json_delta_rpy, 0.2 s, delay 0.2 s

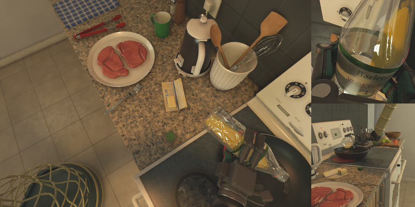R 510 -914 161, 95 -24 -18, -15 16 -98, 75. Camera 367 -698 664, 37 12 -92, 23 -97 -3

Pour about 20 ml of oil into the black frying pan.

{"arm": {"position": {"x": 0.0, "y": 0.5, "z": 0.1}, "grip": 0.62}}
